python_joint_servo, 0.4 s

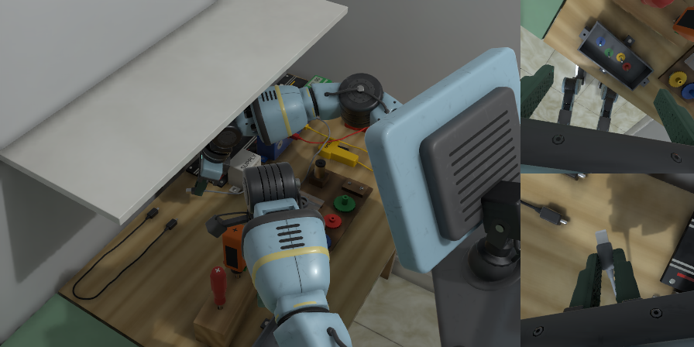R joints -38 138 55 64 109 -56 8, 710 -399 67, 35 4 -94, 14 -99 1, 15. L joints 152 7 -90 77 -64 100 -108, 499 -11 277, 0 0 -100, 0 -100 0, 110. Torso joints 289. Base. Camera 446 574 1083, 8 -71 -70, -99 -11 0
right.servo_j([-0.666, 2.405, 0.965, 1.111, 1.897, -0.975, 0.138])
right.gripper.move(0.015)
left.servo_j([2.658, 0.130, -1.564, 1.339, -1.114, 1.743, -1.890])
left.gripper.move(0.110)
torso.move(0.289)
base.move(0.000, 0.000, 0.000)

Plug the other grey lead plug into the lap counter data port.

right.servo_j([-0.426, 2.301, 0.796, 1.494, 1.664, -1.054, 0.957])
right.gripper.move(0.008)
